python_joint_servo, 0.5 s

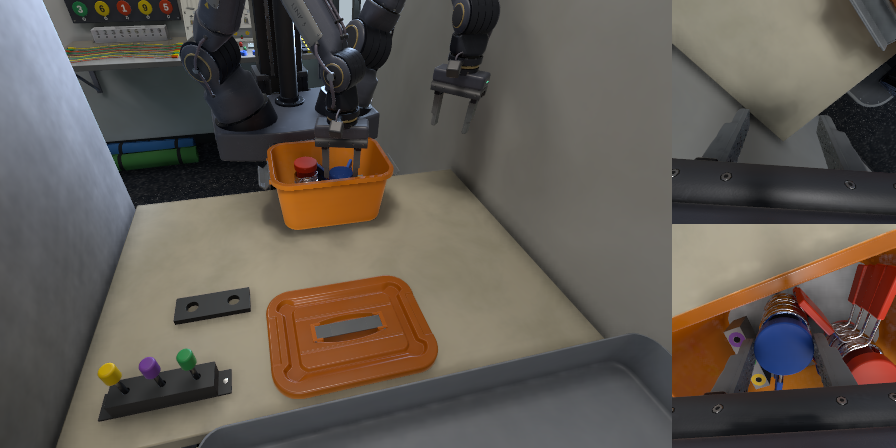R joints -50 47 -17 108 -6 38 64, 367 29 129, 0 0 -100, -37 -93 0, 54. L joints 13 10 3 118 -26 51 -48, 360 303 207, 0 0 -100, -81 -59 0, 65. Torso joints 526. Base. Camera 1025 -209 557, -72 25 -64, 32 95 1
right.servo_j([-0.868, 0.828, -0.295, 1.882, -0.099, 0.667, 1.110])
right.gripper.move(0.054)
left.servo_j([0.230, 0.171, 0.050, 2.060, -0.453, 0.898, -0.840])
left.gripper.move(0.065)
torso.move(0.526)
base.move(0.000, 0.000, 0.000)

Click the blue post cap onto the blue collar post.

right.servo_j([-0.853, 0.878, -0.291, 1.883, -0.097, 0.615, 1.108])
right.gripper.move(0.045)
left.servo_j([0.229, 0.174, 0.050, 2.055, -0.451, 0.902, -0.841])
torso.move(0.525)
